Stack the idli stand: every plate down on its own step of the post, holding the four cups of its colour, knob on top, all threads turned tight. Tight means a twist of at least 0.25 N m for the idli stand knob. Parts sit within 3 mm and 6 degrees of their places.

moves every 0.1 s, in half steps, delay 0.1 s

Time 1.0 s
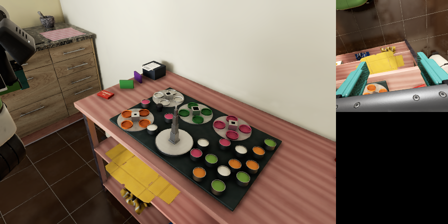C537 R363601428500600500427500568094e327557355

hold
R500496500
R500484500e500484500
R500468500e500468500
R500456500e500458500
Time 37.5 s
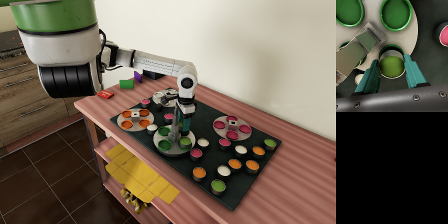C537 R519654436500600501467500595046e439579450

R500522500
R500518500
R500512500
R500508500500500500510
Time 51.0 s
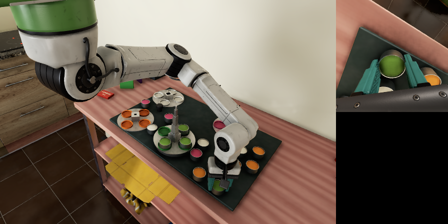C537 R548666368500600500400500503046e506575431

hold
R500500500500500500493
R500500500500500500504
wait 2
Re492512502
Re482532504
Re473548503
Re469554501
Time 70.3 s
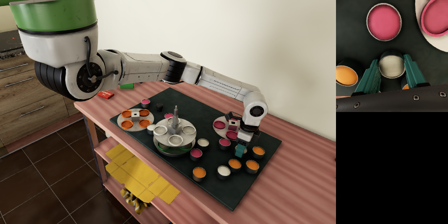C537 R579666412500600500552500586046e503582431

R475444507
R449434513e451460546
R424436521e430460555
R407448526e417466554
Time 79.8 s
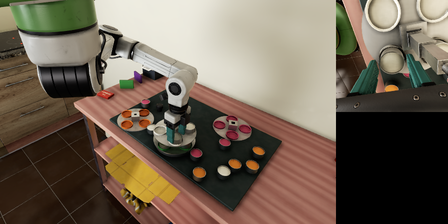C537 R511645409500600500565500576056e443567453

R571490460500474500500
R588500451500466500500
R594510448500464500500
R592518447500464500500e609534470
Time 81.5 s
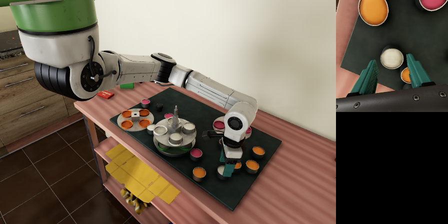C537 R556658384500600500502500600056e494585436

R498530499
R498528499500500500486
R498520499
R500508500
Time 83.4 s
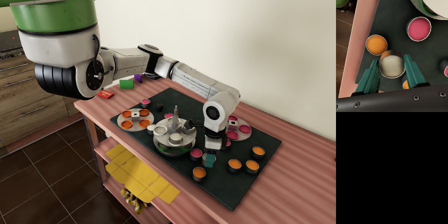C537 R538651388501600500516500599046e481580444

R401458520499524502500e415462532
R401460524499522502500e408460528
R402462527500522500500e402454523
R403464533500524500500
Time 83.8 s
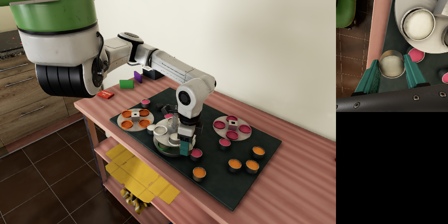C537 R517642393501600500532500595046e463572451

R407466542499524502500e374466507
R416472556501522503500e362490493
R438484573502522501500e365512479
R461498586500522500500e384510473
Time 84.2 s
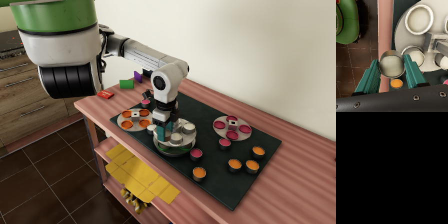C537 R498636403500600500548500588046e436566452

R480516592499522502500e422508476
R495528587500522500500e454506483
R500532560502520501500e479508493
R500528532502516501500e492506498
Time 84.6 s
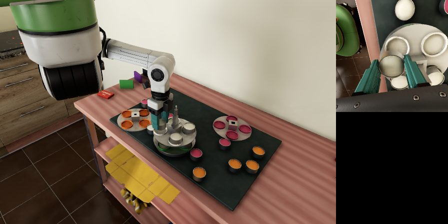C537 R494640421500600500561500579046e418568448

R501516510
R501506503
hold
hold
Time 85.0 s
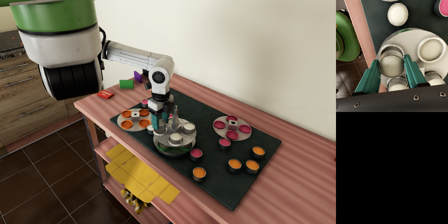C537 R494643424499600500566500575046e417569447

R501510498501500498500
R501520498
R501522498499500497500
R500518500
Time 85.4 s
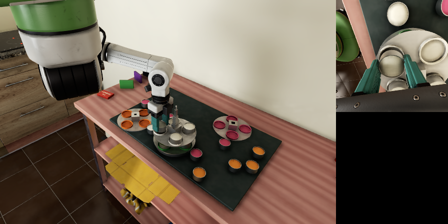C537 R495646424500600500566499575046e417570447

R498512499
R498506499500500500510
R500502500
hold
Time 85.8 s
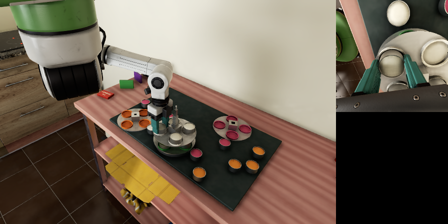C537 R494648424501600500566499575046e416572446

hold
hold
hold
hold
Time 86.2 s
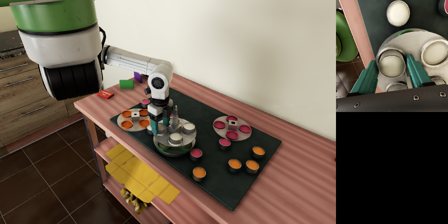C537 R494648424501600500566499575056e416572446

hold
R500488500
R499476502
R491468511
R483470525
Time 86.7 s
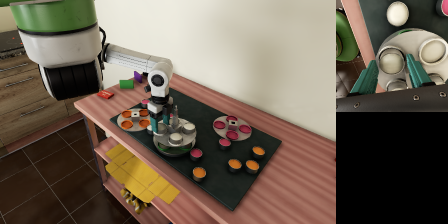C537 R494645424501600500566499575056e416571446

R472482549e456502480
R464498567e445516471
R463520564499500502500
R469538551
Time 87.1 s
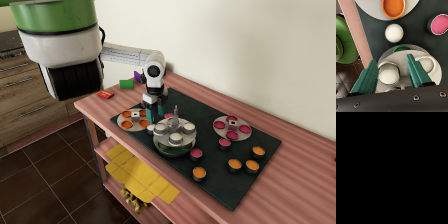C537 R489642433501600500566499576056e407570443

R480558535
R487566523
R493554512
R497534505502500501500
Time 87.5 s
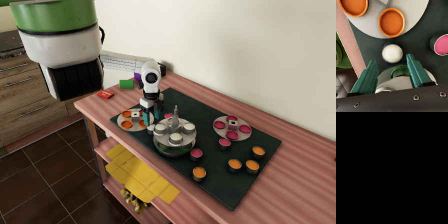C537 R484653442500600499566500575056e404575440

R500516500
hold
hold
hold
R500514500
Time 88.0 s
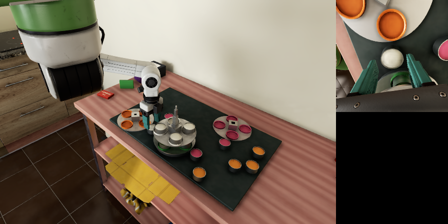C537 R484658442500600500566500575056e404578439

R500528500501500498500
R500534500
R500530500500502500486
R501520498
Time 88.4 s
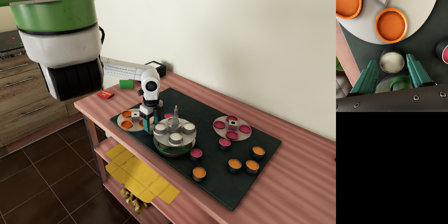C537 R484663443500600501566499575056e404581438

R500508500500500500500
hold
hold
hold
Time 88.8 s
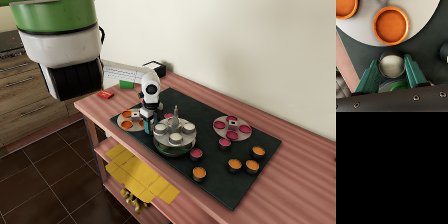C537 R484666442500600500566500575046e405582438

hold
R500500500500500500493
R500500500500500500504
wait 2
R496484502
R494466506
R497440514
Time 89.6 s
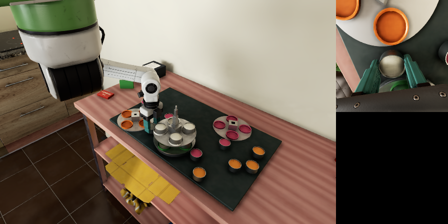C537 R484664443500600500566500575046e405582438

R506422522
R527420529e520450525
R548430529
R563446515
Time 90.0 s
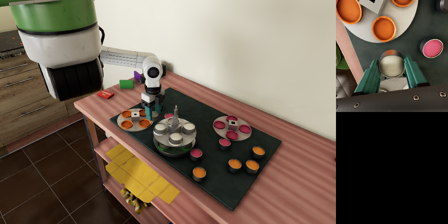C537 R485650447500600500566500575046e405573441

R572464495
R574484471
R571498455
R554504457
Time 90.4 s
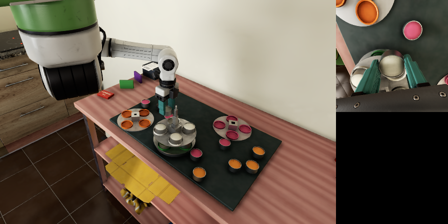C537 R502642445500600500566500575046e418570447

R534504469e536504509
R514502483500498500500
hold
R500500500
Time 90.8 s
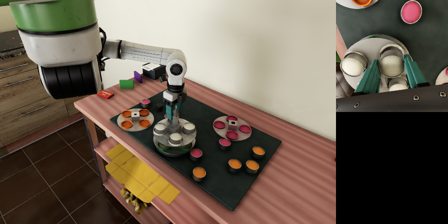C537 R508643440500600500565500576046e427572450

hold
R500502500
R500510500
R500520500
R500522500
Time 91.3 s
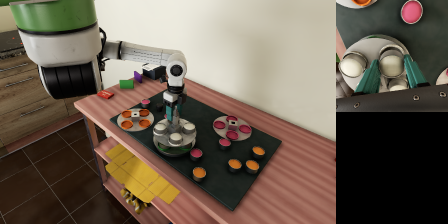C537 R508644440500600500565500576046e427572450

R500518500
R500512500
R500508500500500500510
hold
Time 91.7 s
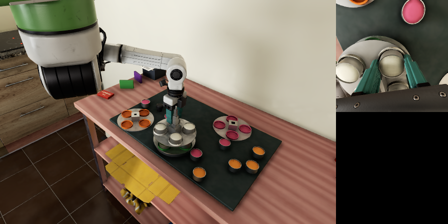C537 R508648440500600500565500576046e428575449

hold
hold
hold
hold
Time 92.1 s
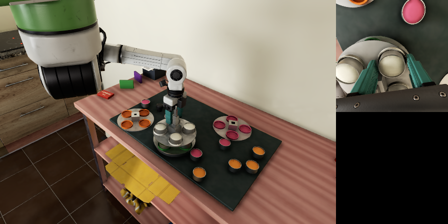C537 R508648440500600500565500576056e428575449

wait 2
R501484498500500500493
R503468499
R517456510500496500500
R538456522500492500500
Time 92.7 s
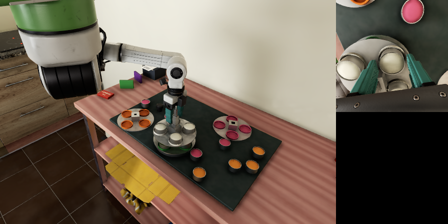C537 R509646440500600500565500576056e428574449

R564472534500486500500e561484514
R583492545500482500500e580492513
R595508547500480500500
R599518545501480498500
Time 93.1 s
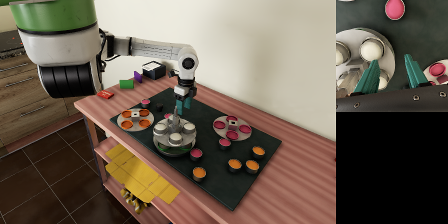C537 R519639445500600500559500580049e439570452

R600520538501480498500
R601522530502482501500
R605522518502482501500e607506482
R606522507501480498500e608506476
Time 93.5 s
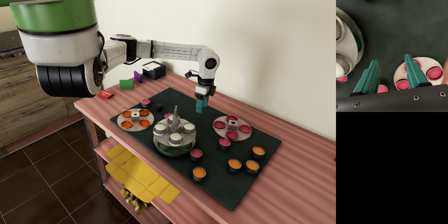C537 R542643455499600500546501589049e461574451

R606522500501480498500e608508467
R605526493503480499500e612510458
R600530490503480499500
R591534490501482498500
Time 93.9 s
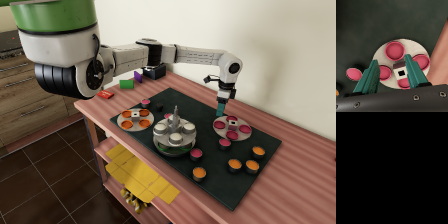C537 R562647456499600499534501594049e485575444

R563534494501484498500
R532530495503488499500
R512518500
hold
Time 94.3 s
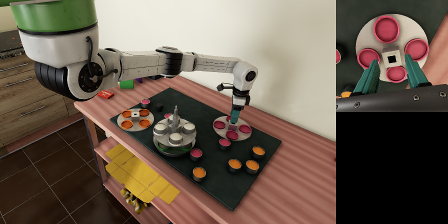C537 R579655454499600500521500598049e501578434

hold
hold
R500518500498500499500
R501534498
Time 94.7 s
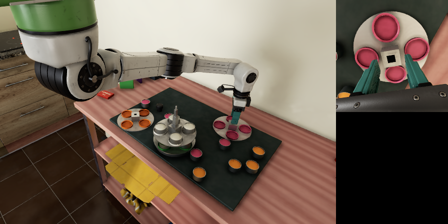C537 R579656454500600501521499598049e501579434

R499540497
R499534497500500500460
R500524500500500500460
R500512500500500500460
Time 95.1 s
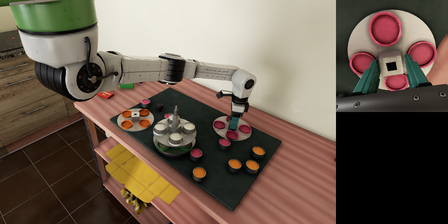C537 R579664453500600500520500598049e503583431

R500502500501500498460
R500498500501500498462
hold
R500500500
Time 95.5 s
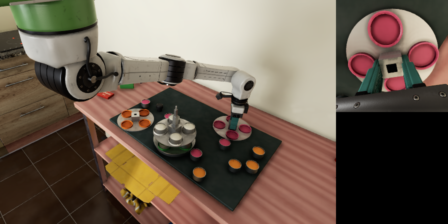C537 R579665453500600500520500598038e503583431

hold
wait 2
R500486500
R498466499
R487438495500504500500e470466533
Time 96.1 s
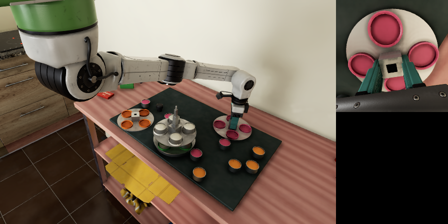C537 R579663453501600500520500598038e502583431

R470420488499508502500
R454412481499510502500
R442414476500514500500
R432418473500516500500e425462547
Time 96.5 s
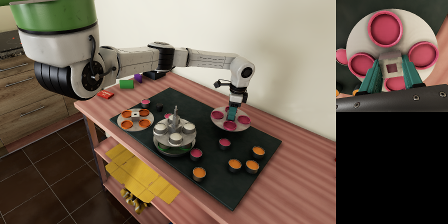C537 R572647450501600500526499596038e493576440

R429422471499514502500e427460539
R425426469499514502500e428462533
R425426466499516502500e427468527
R422430467499516502500e427470523
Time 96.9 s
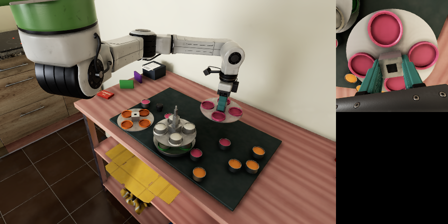C537 R559632445501600501535499593038e477568449

R420432466499514502500e432466519
R419436465497514501500e427466516
R417440464497516501500e427472511
R412444464499516502500e430492506
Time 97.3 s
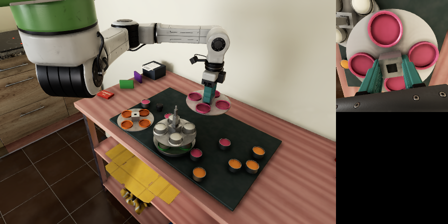C537 R540617437501600500547499588038e461561453

R412448461499516502500e433520501
R410456460499516502500e432528498
R409464462499514502500e431524495
R418488467499514502500
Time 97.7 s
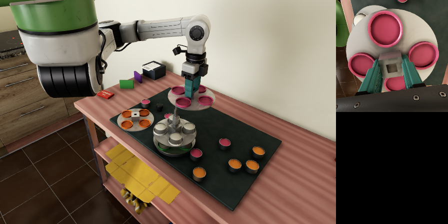C537 R521607429500600501557499582038e446562454

R435510472499516502500e444504493
R462526483499514502500e459504495
R482528492500510500500e480508495
R495520497
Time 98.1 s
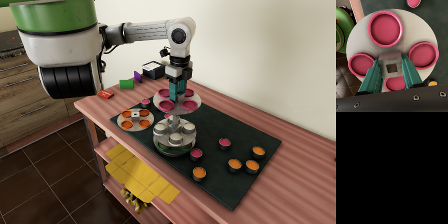C537 R510609425500600500565500576038e434565452

hold
hold
R500506500e500496500
R500518500e496494500
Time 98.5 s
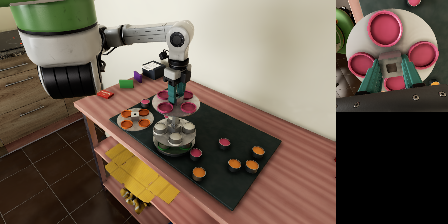C537 R509611424500600500566500575038e433566452

R500534500498500499500e494490499
R500546500e492504498
R500550500
R500546500
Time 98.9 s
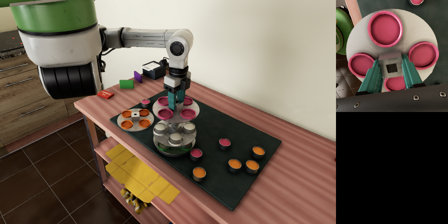C537 R509620425500600500566500575038e432565452

R500534500
R498524499
R500514500
R500508500
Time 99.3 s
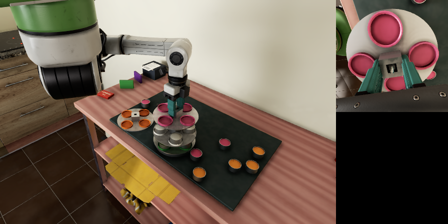C537 R509627425500600500566500575038e431570451

hold
hold
hold
R500504500
R500510500
